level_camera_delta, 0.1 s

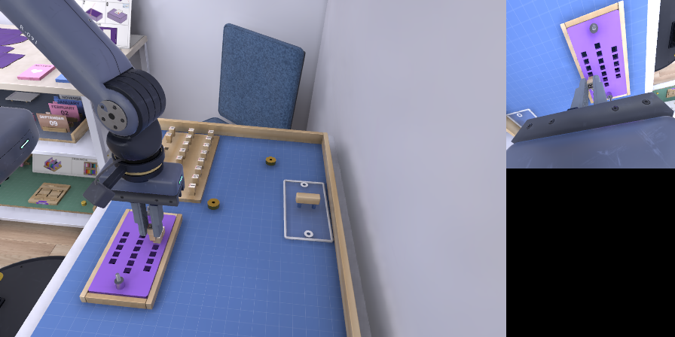R -144 435 410, 0 100 0, -100 0 8, 12. Base. Camera 518, 3 60 80, 100 -5 0

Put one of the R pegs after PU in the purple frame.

R501512498500500500488 B500500500
